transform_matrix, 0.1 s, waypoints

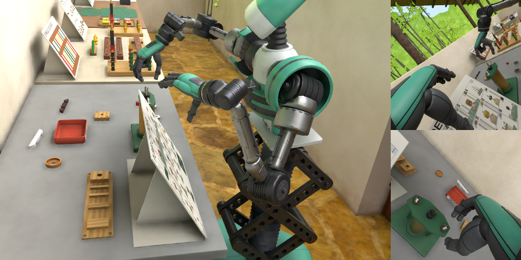R 466 -165 1055, -1 1 -100, 97 24 -1, 42, tips 15 18 124, 24 75 125, 6 76 126, -10 40 66, -21 39 59. L 410 206 1118, 31 -52 -80, -41 69 -60, 96, tips 15 12 123, 21 -106 124, 4 -106 125, -13 -107 122, -28 -104 102. Base. Camera 584 1169 1536, -20 -86 -46, -98 19 7
right matrix: -0.235 0.972 -0.009 0.466 0.972 0.235 0.008 -0.165 0.010 -0.007 -1.000 1.055; gripper: 0.042; thumb: 0.015 0.018 0.124; index: 0.024 0.075 0.125; middle: 0.006 0.076 0.126; ring: -0.010 0.040 0.066; little: -0.021 0.039 0.059
left matrix: -0.858 -0.410 0.309 0.410 -0.513 0.686 -0.516 0.206 0.000 -0.601 -0.799 1.118; gripper: 0.096; thumb: 0.015 0.012 0.123; index: 0.021 -0.106 0.124; middle: 0.004 -0.106 0.125; ring: -0.013 -0.107 0.122; little: -0.028 -0.104 0.102
base: 0.000 0.000 0.000

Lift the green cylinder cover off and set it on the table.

right matrix: -0.028 1.000 -0.009 0.475 1.000 0.028 0.007 -0.122 0.007 -0.008 -1.000 1.057; middle: 0.006 0.075 0.126; ring: -0.010 0.040 0.065
left matrix: -0.858 -0.410 0.308 0.410 -0.513 0.686 -0.517 0.206 0.001 -0.602 -0.799 1.118
